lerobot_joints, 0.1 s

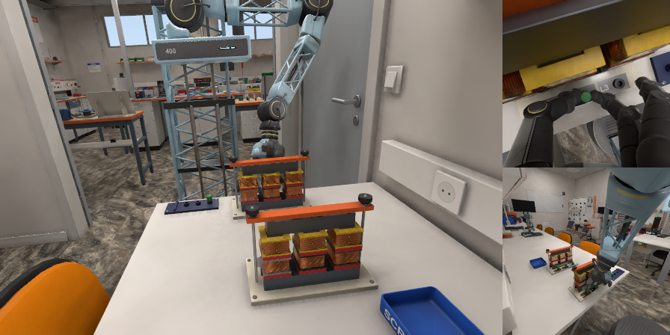R joints -91 88 -33 125 -27 -26 -140, 394 238 41, 35 -16 -92, -34 -94 4, 11, tips 0 -19 174, 30 95 176, 0 15 176, -30 95 177. Torso joints 762. Camera 1230 134 430, -94 6 -34, 9 99 -6
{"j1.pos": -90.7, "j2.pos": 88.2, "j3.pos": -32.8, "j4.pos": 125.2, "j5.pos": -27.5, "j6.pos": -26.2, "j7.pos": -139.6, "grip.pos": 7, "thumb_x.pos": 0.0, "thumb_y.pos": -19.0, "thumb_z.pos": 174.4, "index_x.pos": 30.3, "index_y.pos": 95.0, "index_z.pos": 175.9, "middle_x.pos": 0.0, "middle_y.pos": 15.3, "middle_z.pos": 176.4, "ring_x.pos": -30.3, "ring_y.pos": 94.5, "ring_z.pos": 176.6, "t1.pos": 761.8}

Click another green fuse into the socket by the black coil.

{"j1.pos": -90.7, "j2.pos": 87.6, "j3.pos": -33.0, "j4.pos": 125.9, "j5.pos": -27.9, "j6.pos": -26.5, "j7.pos": -139.6, "grip.pos": 0, "thumb_x.pos": 0.0, "thumb_y.pos": 9.5, "thumb_z.pos": 160.5, "index_x.pos": 30.3, "index_y.pos": 95.5, "index_z.pos": 175.7, "middle_x.pos": 0.0, "middle_y.pos": -28.4, "middle_z.pos": 149.4, "ring_x.pos": -30.3, "ring_y.pos": 94.5, "ring_z.pos": 176.7, "t1.pos": 761.0}
